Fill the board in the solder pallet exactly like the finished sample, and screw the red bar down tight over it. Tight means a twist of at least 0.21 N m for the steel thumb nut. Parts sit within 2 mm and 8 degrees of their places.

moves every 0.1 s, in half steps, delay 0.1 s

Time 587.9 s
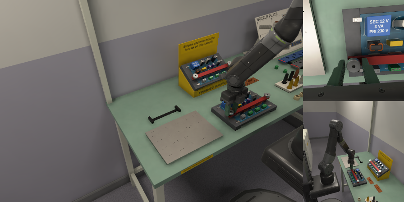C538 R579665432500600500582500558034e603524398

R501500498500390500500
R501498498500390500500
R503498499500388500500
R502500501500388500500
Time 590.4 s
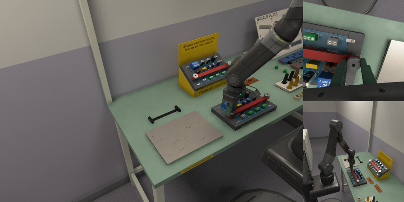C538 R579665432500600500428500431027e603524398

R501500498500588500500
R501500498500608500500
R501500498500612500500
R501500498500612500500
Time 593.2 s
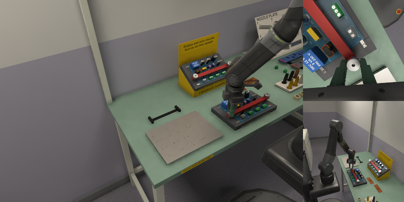C538 R579665431500600499487499401027e603524398

R502498501500524500500
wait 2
R502498501500500500510
R502498501500500500507
hold
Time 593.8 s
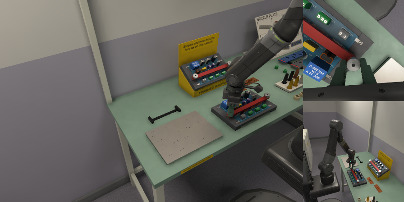C538 R579665432500600499468499405027e603524398

hold
hold
hold
R501500498500476500500
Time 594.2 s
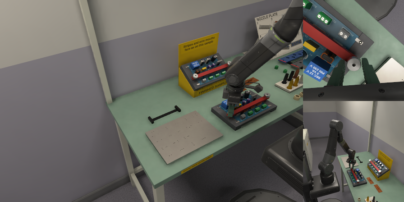C538 R579665432500600499468499405034e603524398

R501500498500432500500
R503500499502402501500
R503498499502394501500
R501498498500392500500
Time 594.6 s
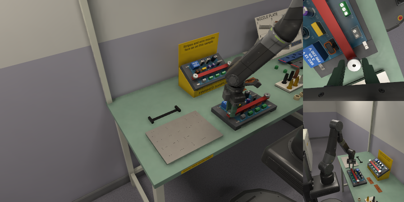C538 R579665432500600500520500402034e603524398

R500500500500392500500
R502500501500392500500
R503500499500392500500
R501498498500392500500
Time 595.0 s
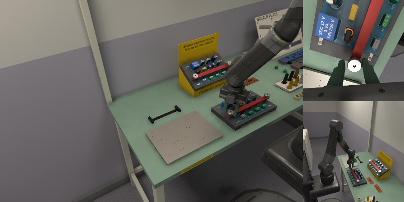C538 R579665432500600500585500447034e603524398

R501498498500394500500
R502500501500394500500
R502500501500392500500
R500500500500392500500
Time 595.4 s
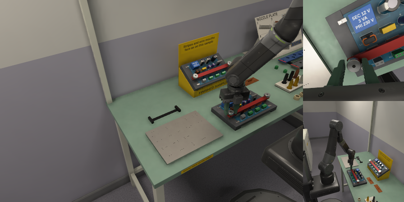C538 R579665432500600500597500523034e603524398

R501498498500392500500
R501498498500392500500
R503500499500392500500
R503500499500392500500
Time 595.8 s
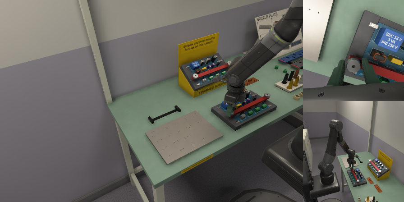C538 R579665432500600500550500586034e603524398

R503500499500392500500
R500498500500392500500
R500498500500392500500
R500500500502392501500
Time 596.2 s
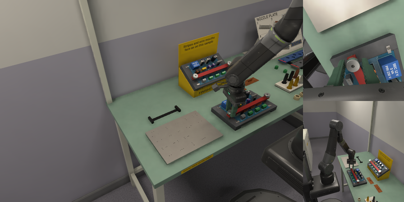C538 R579665432500600500472500596034e603524398

R503500499502392501500
R503500499500416500500
R501498498500460500500
hold
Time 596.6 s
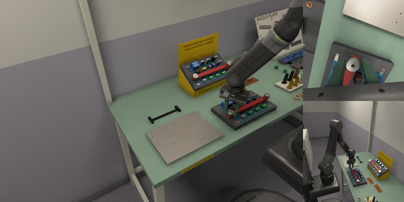C538 R579665432500600500419500558034e603524398

R500500500500500500500
R502500501500500500466
hold
hold
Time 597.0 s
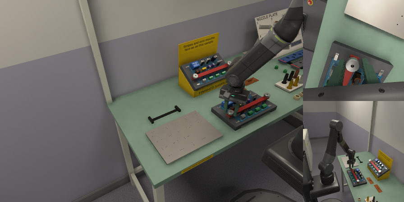C538 R579665432500600500418500557034e603524398

hold
hold
hold
R499500502500524500500
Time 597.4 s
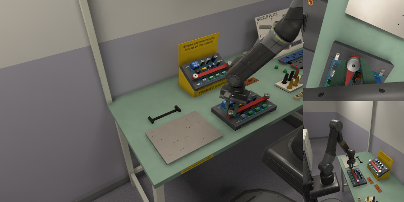C538 R580665432500600500418500557026e603524398

R499500502500564500500
R499498502500592500500
R499498502500602500500
R499498502502604501500
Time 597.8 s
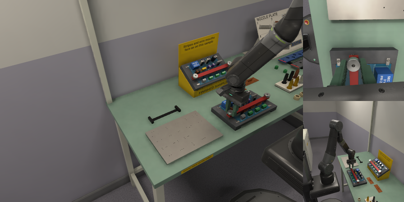C538 R580665431500600500455500589026e603524398

R499498502502604501500
R499498502500604500500
R499498502500604500500
R499498502502602501500
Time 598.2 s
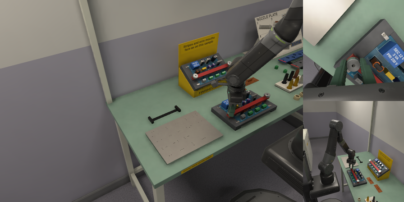C538 R580665431500600500529500596026e603524398

R499498502502602501500
R499498502502604501500
R499498502500604500500
R499498502500604500500
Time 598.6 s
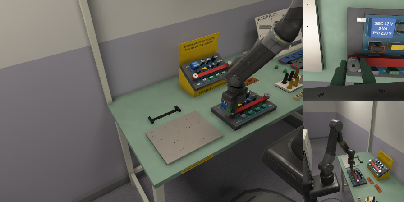C538 R580665431500600500587500550026e603524398

R499498502502604501500
R499498502502606501500
R500498500500606500500
R500498500500606500500
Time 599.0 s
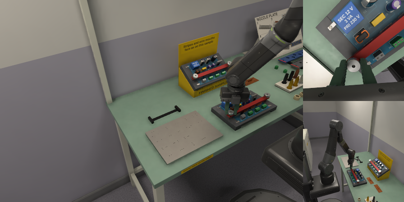C538 R580665432500600500597500476028e603524398

R498498499500606500500
R498500499502582501500
R499500502502542501500
hold
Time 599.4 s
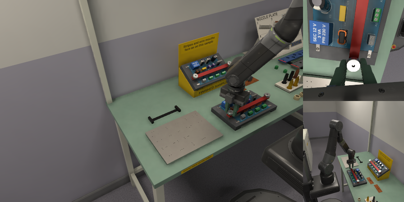C538 R580665431501600500564500423027e603524398

hold
R499500502500528500500
R499500502500550500500
R499498502502536501500
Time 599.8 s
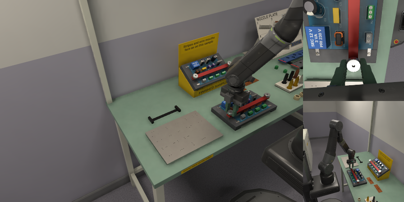C538 R580665431501600500552499414027e603524398

R499498502501516503500
hold
hold
R499498502500528500500
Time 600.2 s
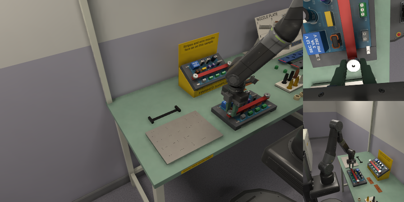C538 R580665431500600500543500409027e603524398

R499498502500550500500
R499500502500538500500
R499500502502516501500
hold
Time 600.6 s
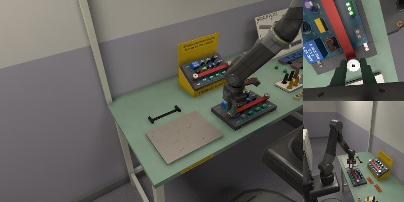C538 R580665431500600499520499402027e603524398

hold
R502500501500500500511
hold
hold
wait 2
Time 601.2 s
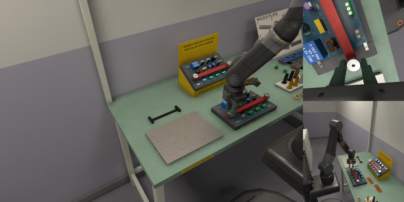C538 R579665431500600500520500402038e603524398

R500498500
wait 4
R503500499
hold
R503498499
hold
hold
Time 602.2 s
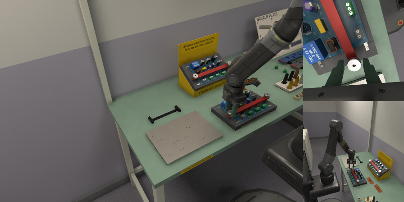C538 R579665432500600500520500402038e603524398

hold
R501482498
R503462499500498500540
R504438501500486500540
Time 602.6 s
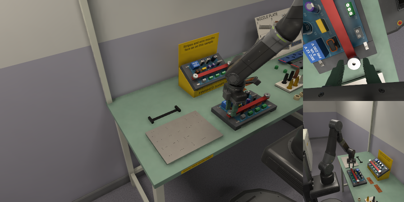C538 R579662432500600500520500402038e605523397

R508420503500470500540
R517408507500454500540
R528406512500442500540
R541412521500436500538
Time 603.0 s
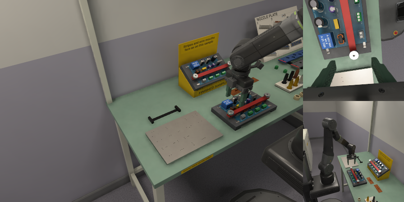C538 R582645433500600500544500410083e620517388

R551422528500434500500
R553442529500446500500
R548464525499462497500
R528484516499480497500
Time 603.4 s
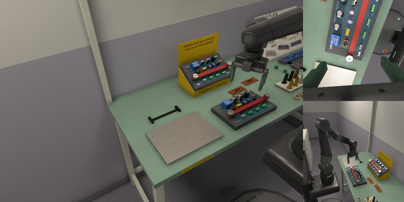C538 R593630438499600500578501437110e635515379

R510496507
R502500501
hold
hold
hold
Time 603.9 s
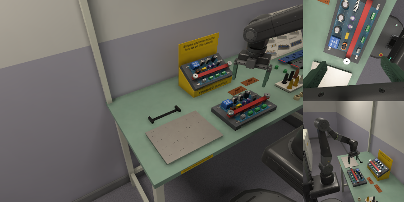C538 R595629439500600500581499441110e636515378

hold
R500500500
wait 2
R482508490500480500460
R466518482502456501460
R460526477502440501460
R463532480500432500500
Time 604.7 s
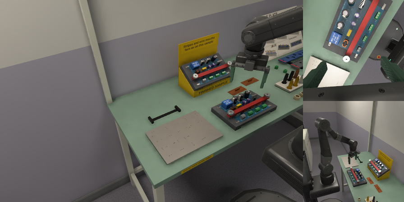C538 R591631438500600500589500455110e635515379

R466540482499426502460
R471548485499426502468
R477554487500426500500
R481560489500426500500
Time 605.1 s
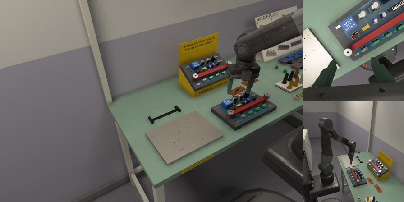C538 R584639434500600500600500507070e627516384

R484566492500426500500
R488572492500430500500
R493572496499442502500
R497568498499458502500
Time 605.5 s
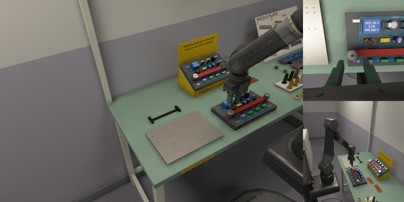C538 R580654432501600500582499557038e614519391

R500548500500476500500
R501526498
hold
R503502499
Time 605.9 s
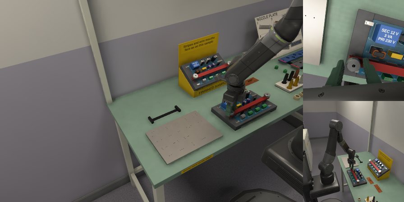C538 R579665432501600500568500573038e603523398

hold
hold
R501498498500500500462
hold
R503500499
